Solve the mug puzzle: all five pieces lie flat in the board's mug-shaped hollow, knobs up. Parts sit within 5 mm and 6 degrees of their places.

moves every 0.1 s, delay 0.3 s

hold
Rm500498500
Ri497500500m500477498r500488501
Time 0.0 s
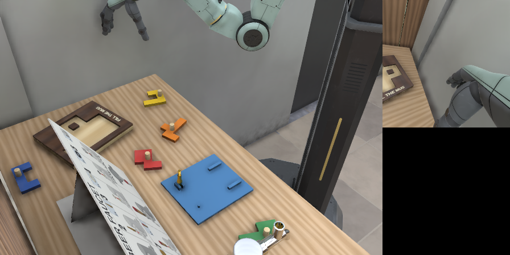C541 R448641528500600500405500531115t519487648i527625649m505626650r484626645e548634518

Ri495500500m501448482r500451492
Ri493500499m502436455r502430465
Rm502454450r503441438
Rm502481465r504473445
hold
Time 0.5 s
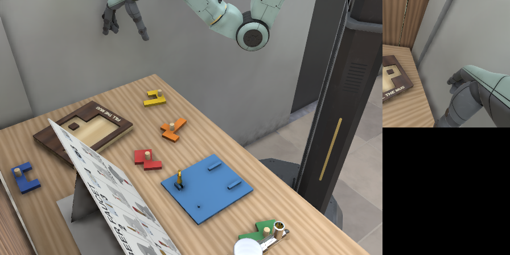C541 R448641528500600500405500531098t519487648i523624649m506585639r483591643e548634518

Rm500498492r500500491
Ri500501500m500499494
R503502496t500503501i500497500m500500496
R509506489t500507501i500494500
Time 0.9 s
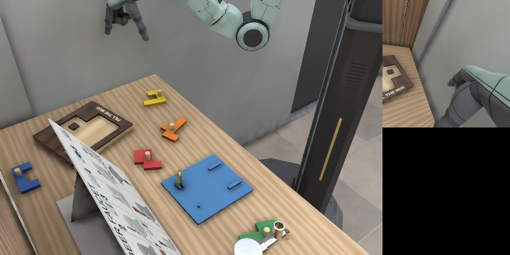C541 R448641528500600500405500531081t520487647i520621650m508553595r487548581e548634518

R516512478500501500500t500510501i500491500
R523517469500502500500t500511500i500490500
R528520463500502500500t500510500i500490500
R530521460500502500500t500510500i500490500
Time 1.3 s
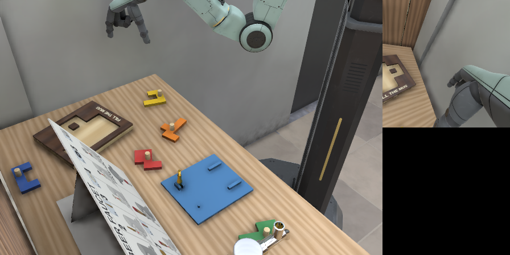C541 R451643525500600500405500531073t520492649i520616650m508553590r487548580e550634518

R530522459500502500500t500510500i500490500
R530522459499502500500t500511500i500489500
R530523460t500511500i500489500
R530524460499501499500t500510500i500489500
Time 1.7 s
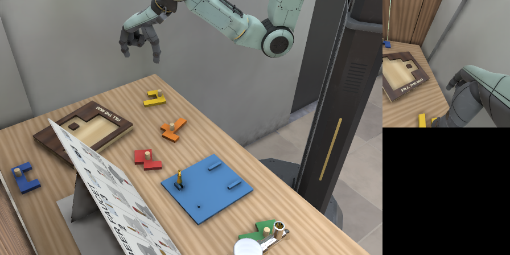C541 R463652508500600501406499535053t520505649i520603650m508553590r487548580e564637515

R529527461499502499500t500510500i500489500
R527531463499502500500t499510500i500489500
R522536469t500510500i500495500
R517541478500501499500t500510500i500496500
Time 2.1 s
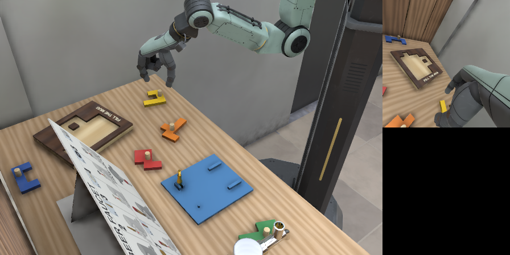C541 R476662489499600500407499537033t520518649i520589650m508553590r487548580e577638516

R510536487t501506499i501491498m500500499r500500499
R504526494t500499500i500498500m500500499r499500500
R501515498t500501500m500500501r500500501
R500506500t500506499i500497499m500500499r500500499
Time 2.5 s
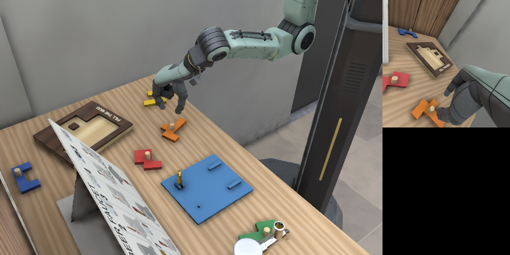C541 R485679477499600501408499539017t520530649i520581650m508553590r487548580e582638520

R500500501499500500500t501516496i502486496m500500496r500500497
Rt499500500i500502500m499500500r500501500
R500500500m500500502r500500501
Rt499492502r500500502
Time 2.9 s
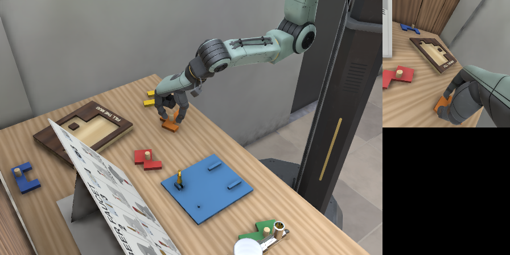C541 R486684476500600500408500539011t520534648i521576649m508553589r487548579e583638521

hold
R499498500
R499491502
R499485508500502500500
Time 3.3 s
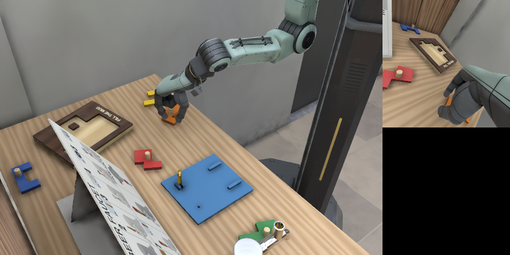C541 R486684476500600500408500539014t519533648i521579650m508553590r486548580e583638521

R498486524500506500500
R497492538500509500500
R497501542500510500500
R497510537501509500500
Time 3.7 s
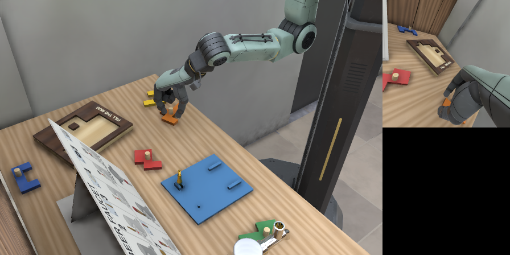C541 R485680479500600500409500541014t519533648i521579650m508553590r486548580e583638521

R498514521501506500500
R500514507
R500508502
R500503501
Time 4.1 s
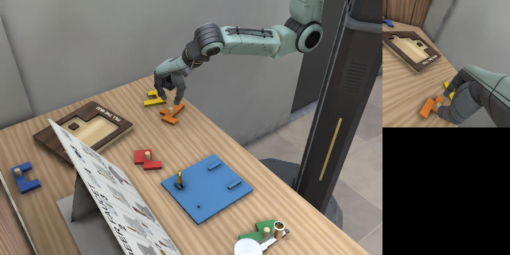C541 R484681496500600499416500554014t519533648i521579650m508553590r486548580e588637522

hold
hold
R500506500
R501512500
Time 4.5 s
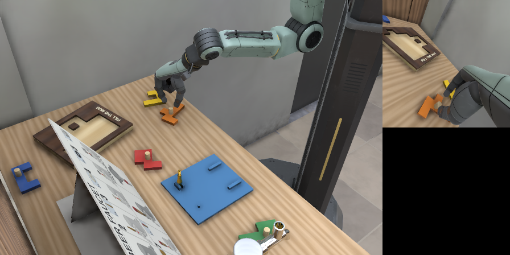C541 R484684497500600500416500554014t519533648i521579650m508553590r486548580e588637522

R501513500
R500513500t501502500
R500510500t501505500i500497500
R500506500
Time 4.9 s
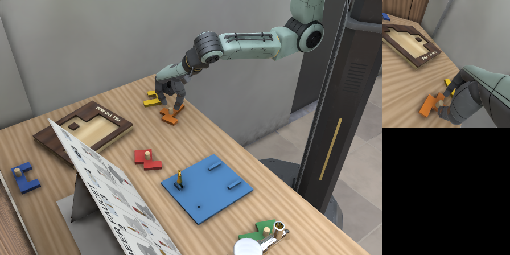C541 R484688497500600500416500554014t519533648i521579650m508553590r486548580e589637522

Rt500504500i500497500
Rt500503500i500497500
R500500500t499503500i500497500
Rt499503500i500496500
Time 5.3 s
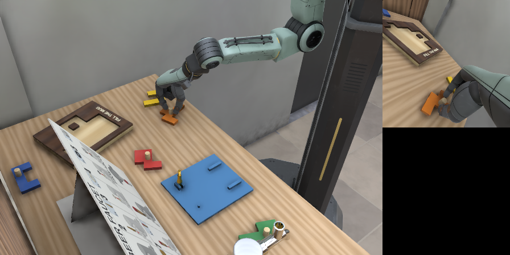C541 R484692497500600500416500554009t520537648i521577650m508553590r486548580e589637523

Rt500504500i501496500
Rt500504500i500496500
R500499500t501500500i500501500
R500490500t500503499i500497499m500500499r500500499
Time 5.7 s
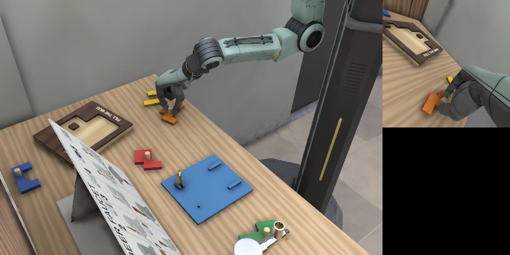C541 R484692497500600500416500554004t519540649i521573650m508553590r486548580e589637523

R498480499500499500500t501507498i501493498m500499496r500500496
R489470493500494500500i501492498
R478466486500487500500t501508498i501492498m500500496r500500496
R466474478500479500500m500500496r500500497
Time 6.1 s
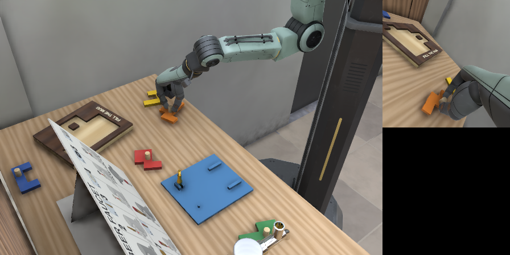C541 R484689497500600500416500554002t519541649i521572650m508553589r486548579e589637523

R456486473500474500500t501509498m500500496r500500497
R452494470500472500500m500500496r500501497
R452498470500471500500m500500496r500501497
R452500470500470501500
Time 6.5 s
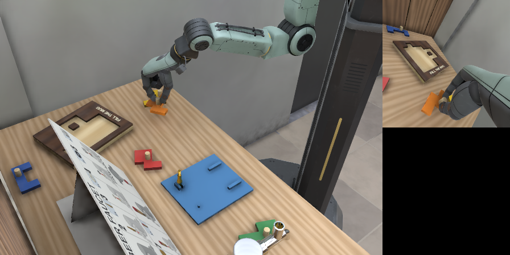C541 R473677489500600500405500532001t519542649i521571650m508552584r486549574e582638519

R452500470499470501500m500500496r500501497
R452499470499471501500
R452499470499472501500
R457500473499474500500m500502498r500501498
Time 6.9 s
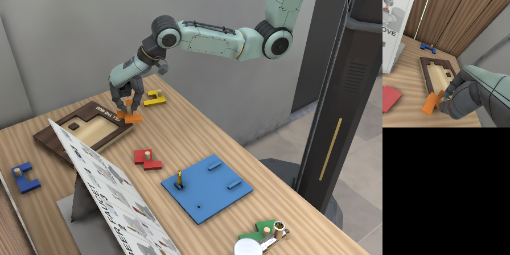C541 R451676476500600501401500487000t519542649i521571650m508552579r486550571e562637511

R461501476499476500500
R466503478499479501500
R471506482499483501500
R475509484499485500500
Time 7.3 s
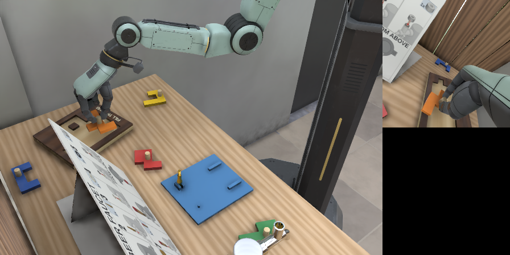C541 R431676463501600501415501448001t519542649i521571650m508554576r486551568e539630506

R480512487499487500500
R489515492499493501500
R497514497499498501500
R501508499
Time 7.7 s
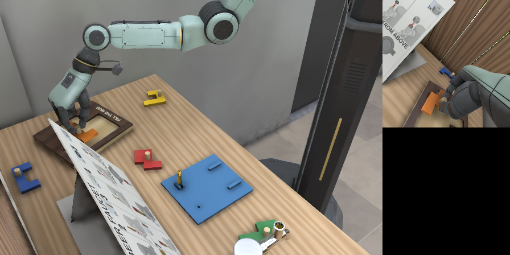C541 R418678455500600501432501427001t519542649i521571650m508554575r486551567e520619502

R500502500500500500500
hold
R500500500
hold
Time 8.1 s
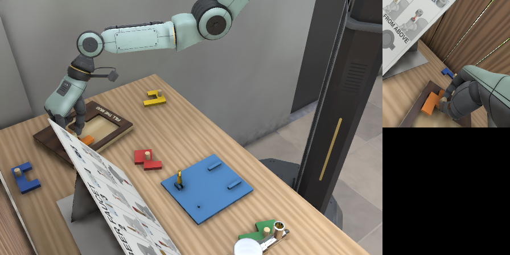C541 R416683454499600500435500424001t519542649i521571650m508554575r486551567e515616501

R500502500
R500503499499499500500
R500504499
R500505500500500500500
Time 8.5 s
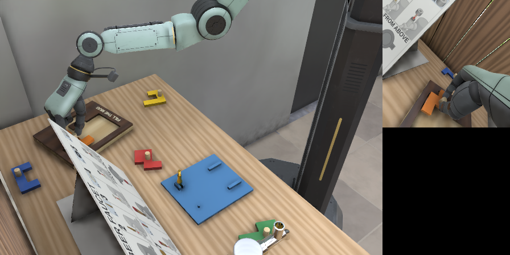C541 R416683454500600500435500424001t519542649i521571650m508554575r486551567e515615501

R500506501
R500505500
R500504499
R499502499
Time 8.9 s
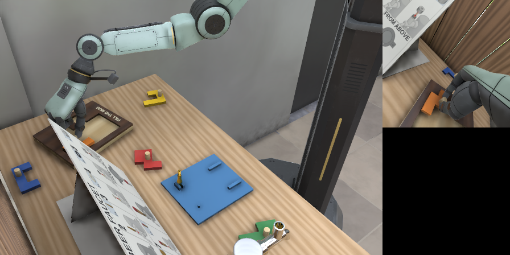C541 R415685454500600500436500424001t519542649i521571650m508554575r486551567e514615501

hold
R500500500
hold
hold
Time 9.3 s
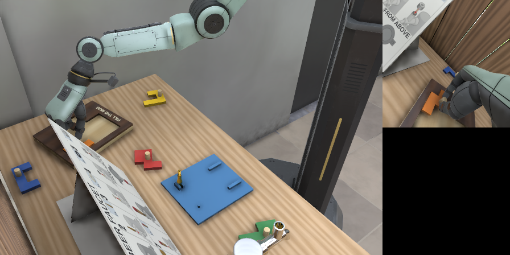C541 R415687454500600500436500424001t519542649i521571650m508554575r486551567e513614501

R500502500t500505499i501495499
Rt500501500i500499500
R500501500t500499500i500501500
hold
Rt500499500i500501500
Ri500501500
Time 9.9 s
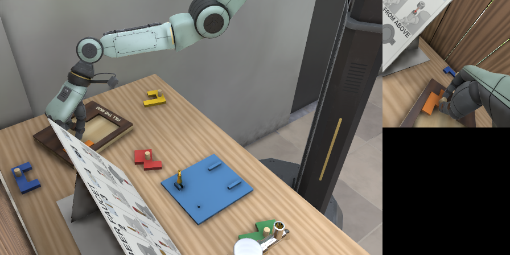C541 R415687454500600500435499424004t519541649i521573650m508554575r486551567e513614501

Rt500496500i499504500
Rt500493500i499506500m500500502r500498505
Ri499504500m500497506r500499506
R500498500m500499507r500499506
R501487500m500499510r500499507
R504477500500502500500r500499506
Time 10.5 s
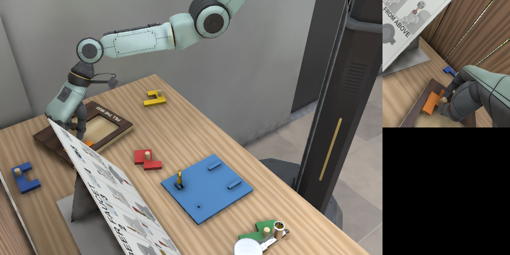C541 R415688454500600500436500424011t519536649i520578650m508554577r486550570e513614501

R513481498500508500500m499500506
R523490495500513500500r500500502
R528494495500516500500
R530494495500517499500m500500501
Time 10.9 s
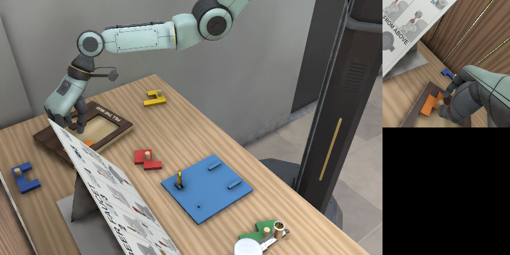C541 R418680453499600499431499427013t519534649i520579650m508552588r486549578e518618501

R535497494500520499500t501499500i500501500
R540499492501523500500
R542501492501524500500
R543501492500525499500
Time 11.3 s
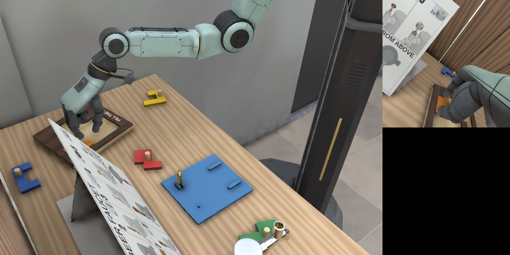C541 R429678451500600499417499445013t519534649i520579650m508552589r486549579e531626501

R543501492500525499500
R542502492501525499500
R543505492501525499500
R543508492500525500500
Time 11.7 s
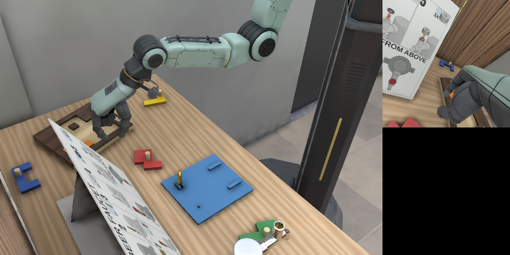C541 R448678447500600499402499480014t520533649i520579650m508552590r486549579e549633501

R532513494500519500500
R517516497501510499500
R507513499
hold
